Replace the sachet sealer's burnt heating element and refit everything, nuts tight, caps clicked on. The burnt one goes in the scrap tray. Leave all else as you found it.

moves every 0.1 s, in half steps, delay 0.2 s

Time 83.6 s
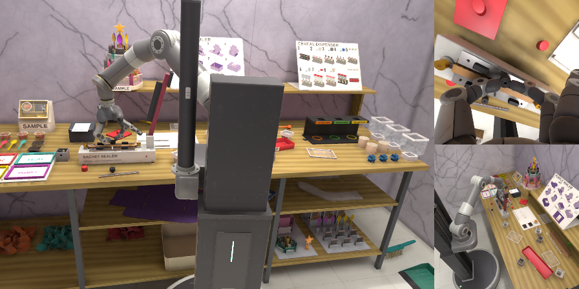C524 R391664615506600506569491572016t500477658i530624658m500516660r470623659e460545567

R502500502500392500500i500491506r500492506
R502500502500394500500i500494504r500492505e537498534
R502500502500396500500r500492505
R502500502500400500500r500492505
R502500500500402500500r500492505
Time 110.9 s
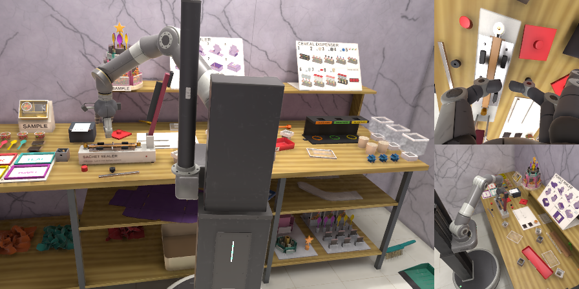C524 R384659610497600507466493594009t500480657i530622660m500513658r470620661e464542567

R499506474498510500500i500503497r500505496
Ri500504497r500503497
R498500498500500500500i500504496r500501499
Ri500502498r500502498
hold
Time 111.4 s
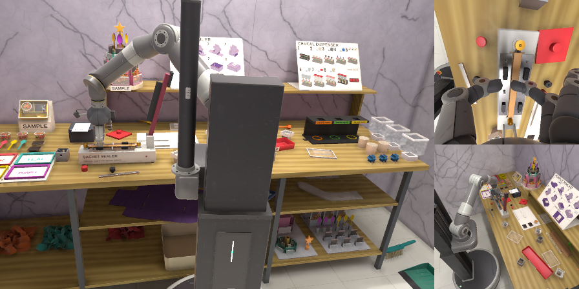C524 R382661600498600507478493597014t500480658i530623659m500518660r470624658e462541564

hold
R500510500
R500520500
R500522500
R500520498
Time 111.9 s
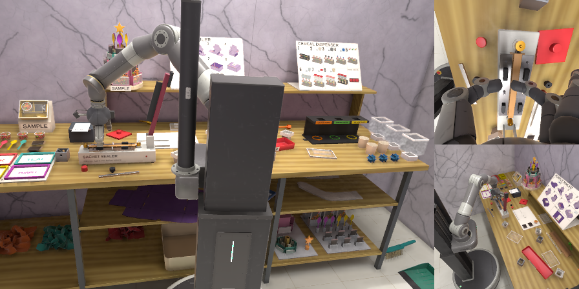C524 R382662600498600507478493597015t500480658i530625657m500518660r470623659e462542564

R500512498
R502502502
R502498502
hold
hold
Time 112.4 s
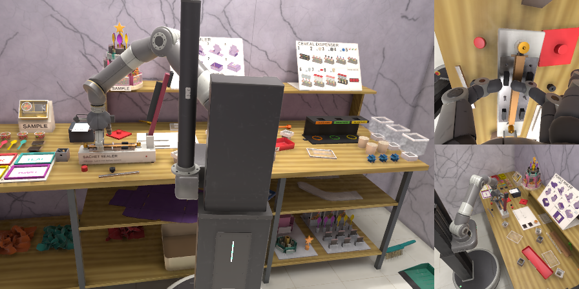C524 R382666600498600507478493597015t500480658i530625657m500518660r470623659e460544565

hold
Rt500505500m500495500r500502498
R500500498
Rt500505500m500495500
Rt500504500m500495500
R498500500t500504500m500495500
